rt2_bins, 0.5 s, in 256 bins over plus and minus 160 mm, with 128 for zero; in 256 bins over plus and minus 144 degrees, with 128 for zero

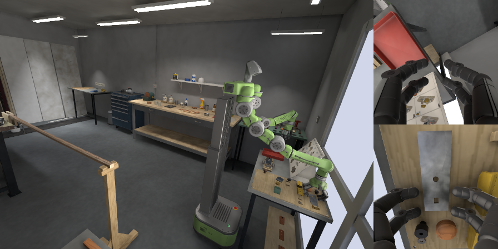R 642 -162 -2, 0 0 -100, -100 1 0, 49, tips 18 -32 131, 18 33 131, -18 32 131, -18 -33 131. L 440 476 176, 0 0 -100, 54 84 0, 26, tips 18 21 146, 18 -21 147, -18 -21 147, -18 21 147. Base. Camera 278 -1432 766, -44 84 -32, 87 49 8

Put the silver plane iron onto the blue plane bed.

0 128 128 128 128 128 128 214 128 132 127 128 122 127 128 122 128 128 138 128 128 128 128 128 128 128 203 128 128 128 128 128 128 128 128 128 128 128 128 128 128 128
